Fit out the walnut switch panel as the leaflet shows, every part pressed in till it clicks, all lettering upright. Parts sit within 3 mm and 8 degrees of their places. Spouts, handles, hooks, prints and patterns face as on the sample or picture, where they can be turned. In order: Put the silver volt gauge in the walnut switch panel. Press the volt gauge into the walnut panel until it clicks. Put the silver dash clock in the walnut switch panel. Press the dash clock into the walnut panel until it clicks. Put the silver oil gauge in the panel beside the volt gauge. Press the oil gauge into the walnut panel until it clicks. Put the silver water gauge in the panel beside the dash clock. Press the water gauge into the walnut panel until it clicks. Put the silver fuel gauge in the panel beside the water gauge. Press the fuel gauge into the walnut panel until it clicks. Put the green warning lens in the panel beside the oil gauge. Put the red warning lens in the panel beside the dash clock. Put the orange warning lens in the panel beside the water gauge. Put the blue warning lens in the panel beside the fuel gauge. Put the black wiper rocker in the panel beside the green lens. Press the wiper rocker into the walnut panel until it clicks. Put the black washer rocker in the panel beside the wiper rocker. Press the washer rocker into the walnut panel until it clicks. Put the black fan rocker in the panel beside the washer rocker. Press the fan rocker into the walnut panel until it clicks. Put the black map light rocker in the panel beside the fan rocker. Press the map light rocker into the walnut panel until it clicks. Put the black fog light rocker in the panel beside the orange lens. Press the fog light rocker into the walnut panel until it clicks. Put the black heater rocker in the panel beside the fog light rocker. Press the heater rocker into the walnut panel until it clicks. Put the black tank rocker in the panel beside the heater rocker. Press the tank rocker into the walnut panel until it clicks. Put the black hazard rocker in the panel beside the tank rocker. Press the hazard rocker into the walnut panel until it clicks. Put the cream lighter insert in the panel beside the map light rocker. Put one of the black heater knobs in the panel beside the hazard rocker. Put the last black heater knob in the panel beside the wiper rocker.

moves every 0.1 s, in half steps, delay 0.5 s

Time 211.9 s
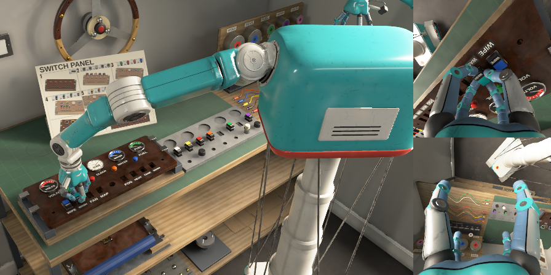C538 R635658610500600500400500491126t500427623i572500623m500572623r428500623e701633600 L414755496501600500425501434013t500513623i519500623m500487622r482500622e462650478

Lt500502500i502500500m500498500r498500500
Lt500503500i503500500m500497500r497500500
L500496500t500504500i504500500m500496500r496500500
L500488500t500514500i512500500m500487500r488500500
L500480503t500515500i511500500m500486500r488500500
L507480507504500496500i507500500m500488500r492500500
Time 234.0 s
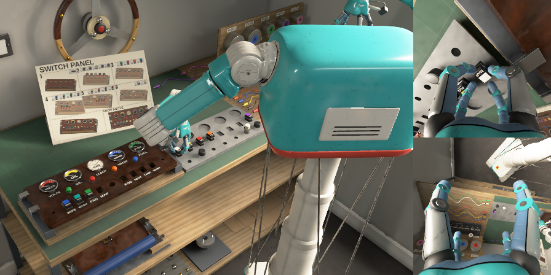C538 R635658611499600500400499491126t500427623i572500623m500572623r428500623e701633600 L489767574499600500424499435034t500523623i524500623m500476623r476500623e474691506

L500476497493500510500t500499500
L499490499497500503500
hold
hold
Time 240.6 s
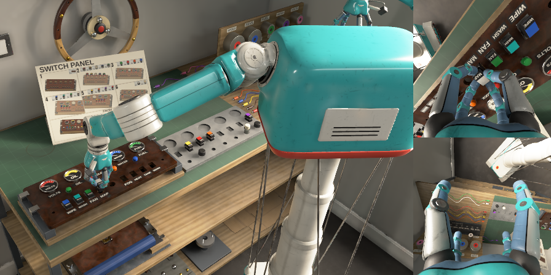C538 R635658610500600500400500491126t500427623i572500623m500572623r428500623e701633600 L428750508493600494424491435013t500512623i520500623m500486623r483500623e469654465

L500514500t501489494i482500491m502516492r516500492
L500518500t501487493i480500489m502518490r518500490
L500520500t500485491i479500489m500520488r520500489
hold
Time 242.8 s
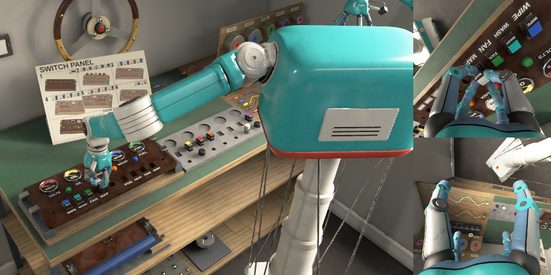C538 R635658610500600500400500491126t500427623i572500623m500572623r428500623e701633600 L428751509494600496427493432013t500512623i520500623m500486622r483500623e469655465

L499508501t500490495i485500494m500514493r514500493
L500502500i485500493
Lt500489494i484500492m500515492r515500492
Lt500488493i483500491m500516491r516500491
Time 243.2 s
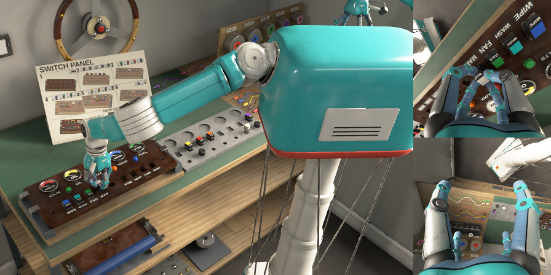C538 R635658610499600500400499491126t500427623i572500623m500572623r428500623e701633600 L428752508496600496427494432013t500512623i520500623m500486622r483500623e469656466

Lt500490495i485500493m500514493r514500493
hold
Lt500492496i489500495m500511495r511500495
L500496500t500497499i496500499m500504499r504500499
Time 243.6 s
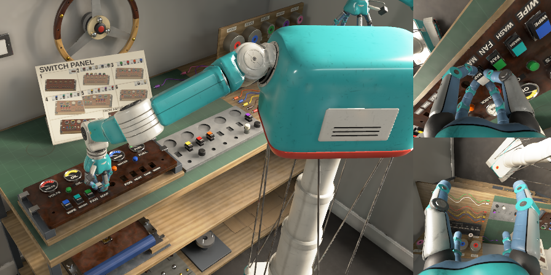C538 R635658610500600500400500491126t500427623i572500623m500572623r428500623e701633600 L428755508496600496427494432013t500512623i520500623m500486622r483500623e469658467

Lt500501500i501500500m500499500r499500500
Lt500502500i502500500m500498500r498500500
Lt500503499i503500499m500497499r497500499
Lt500504500i504500500m500496500r496500500
L500496500t500514500i512500500m500488500r488500500
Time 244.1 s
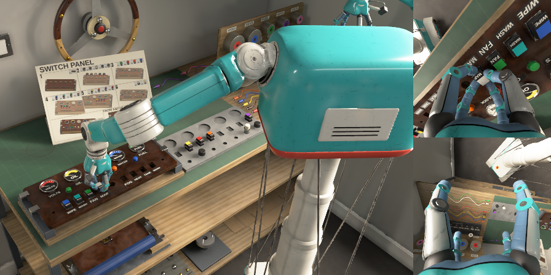C538 R635658610500600500400500491126t500427623i572500623m500572623r428500623e701633600 L428755508496600496427494432013t500512623i520500623m500486623r483500623e469658467

L500488500t500515500i512500500m500486500r488500500
L501480499i507500500m500489500r492500500
L507478504506500494500i501500500r496500500
L515482513510500488500t500502500
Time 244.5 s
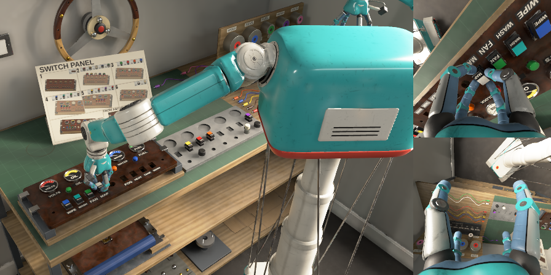C538 R635658610500600500400500491126t500427623i572500623m500572623r428500623e701633600 L428754508496600496427494432019t500515623i523500623m500483623r480500623e469658466

L521494519515500483500
L523506522518500481500
L517514515513500485500m500499500
L510516507
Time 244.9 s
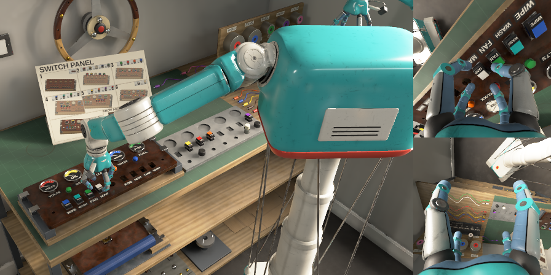C538 R635658610500600500400500491126t500427623i572500623m500572623r428500623e701633600 L428752509497600497427495432047t500530623i533500623m500470623r470500623e469657466

L504518502501500499500
L503524500
L504530502
L504534502t500503502
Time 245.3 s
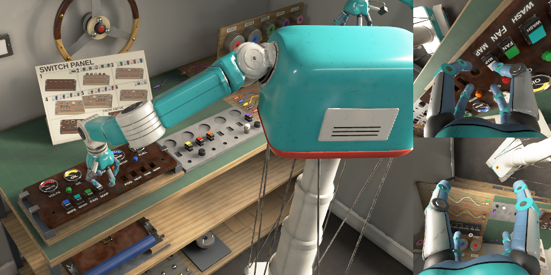C538 R635658610500600500400500491126t500427623i572500623m500572623r428500623e701633600 L433752513509599508427512432049t500531623i532500623m500469623r469500623e470659465

L507532504t500504503
L497500503501500499500t500507505i502500500m500498500r498500500
Lt500509505
Lt500508503
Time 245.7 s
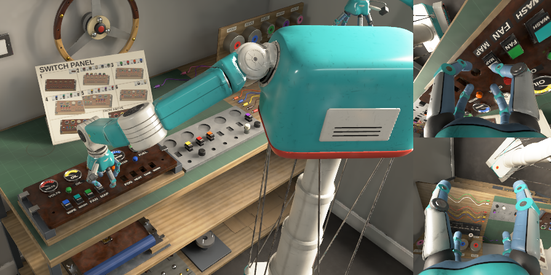C538 R635658610499600500400499491126t500427623i572500623m500572623r428500623e701633599 L433753513509599508427512432048t500530621i532500623m500468623r469500623e471661466

L501506501503500497500t500508503
Lt500508503
L499506499
L499504499t500508502
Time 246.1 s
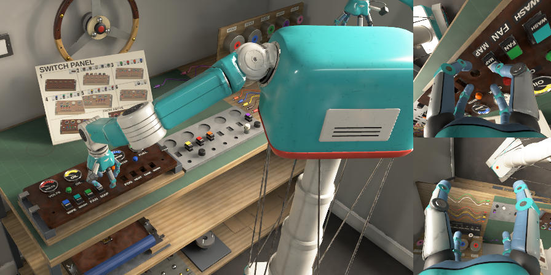C538 R635659610499600500400500491126t500427623i572500623m500572623r428500623e701633599 L432753513507600507427510432050t500530622i533500623m500467623r468500623e470661466

L499504499
L500502497t500509501
L500500497
L500500497t500498501i497500500m500503500r503500500
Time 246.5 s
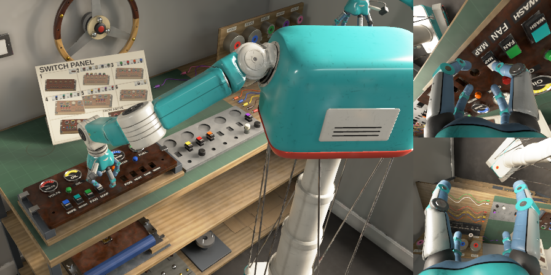C538 R635658610499600500400499491126t500427623i572500623m500572623r428500623e701633600 L432753513508599507427510432052t500532624i534500623m500466623r467500623e470660466

L504498499501500499500t500494499i490500500m500505500r504500500
L510494502503500497500t500492499i496500500r504500500
L521484516t500492499i495500500m500505500r504500500
L535476531i496500500m500505500r504500500
L551480551499502501500m500505500r504500500
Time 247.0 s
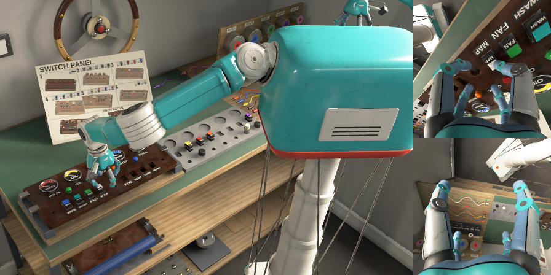C538 R635658610500600500400500491126t500427623i572500623m500572623r428500623e701633600 L433752514508599508427511432056t500535624i534500623m500466623r467500623e470660465

L566490567t500497499i497500499m500503499
L574498576497502503500t500490497i488500496m500512496r512500496
L574500576t500499500i500500501m500501500r502500500
L577498576497500503500t500503501i502500501
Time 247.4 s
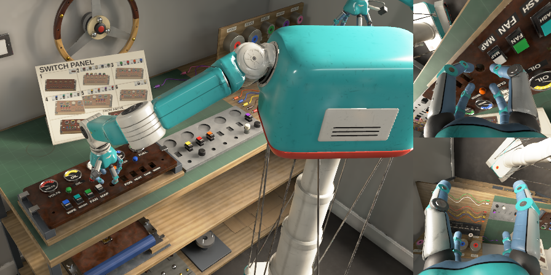C538 R635658610500600500400500491126t500427623i572500623m500572623r428500623e701633600 L436750516509599509428513432041t500526623i527500623m500472623r471500623e471659465

L576498574498500504500i505500502
L574500576498502504500r498500501
L574500576497502503500
L574500576497502503500
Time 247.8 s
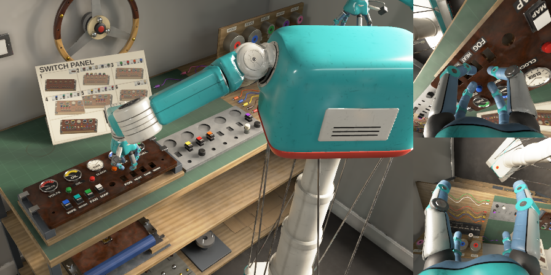C538 R635658610500600500400500491126t500427623i572500623m500572623r428500623e701633600 L450749531508599507426510433026t500519622i520500621m500480621r479500621e468658468

L573500574497500503500
L573502574497500503500
L573508574497502503500e522566576
L574518576
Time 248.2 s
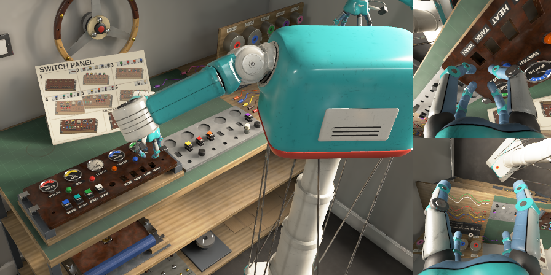C538 R635658610500600500400500491126t500427623i572500623m500572623r428500623e701633600 L467749548505600505425507434034t500524623i524500623m500477623r476500623e465665478

L570526571499502501500
L558532558497502503500
L544536544
L523524522
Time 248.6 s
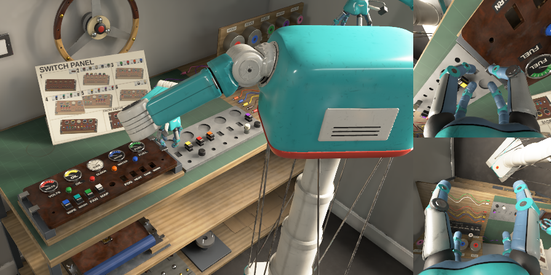C538 R635658610500600500400500491126t500427623i572500623m500572623r428500623e701633600 L483750565502600502425503434035t500524623i524500623m500476623r476500623e466676493

L507510504501500501500
L500504497
L500502497
hold
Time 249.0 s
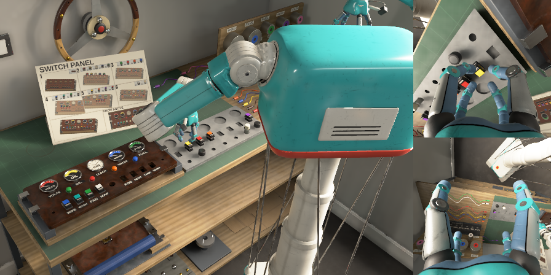C538 R635658611500600500400500491126t500427623i572500623m500572623r428500623e701633599 L497757580501600500424501435035t500524623i524500623m500476623r476500623e473690510

hold
hold
L499514501500498500500
L499528501
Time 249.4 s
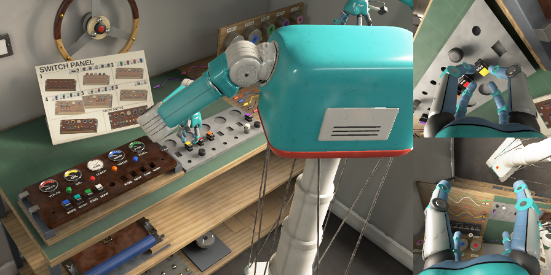C538 R635658610500600500400500491126t500427623i572500623m500572623r428500623e701633599 L499760582500600500424500435035t500524623i524500623m500476623r476500623e476693514

L499530501
L499524501
L500514500
hold
hold
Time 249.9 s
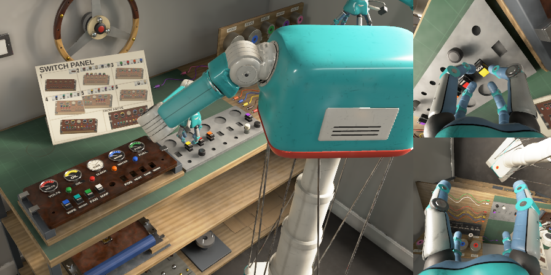C538 R635658610500600500400500491126t500427623i572500623m500572623r428500623e701633600 L499762582500600500424500435035t500524623i524500623m500476623r476500623e477693514

hold
Lt500495500i495500500m500504500r505500500
L499498499
Lt500495500i494500500m500504500r505500500
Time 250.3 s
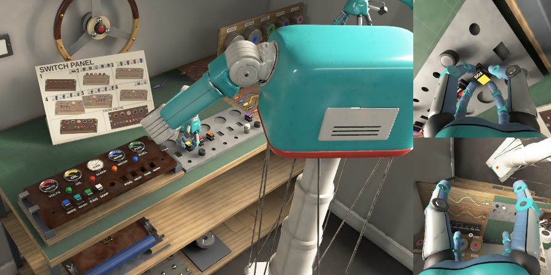C538 R635658611500600500400500491126t500427623i572500623m500572623r428500623e701633599 L499767582500600500424500434035t500524623i524500623m500476623r476500623e478695515

Lt500495500i500500499m500504500r505500500
L499500499t500495500i500500499m500504500r505500500
Lt500495500m500504500r505500500
L500500497499500499500t500495500m500504501r500500499
Lt500500499m500504501r499500500
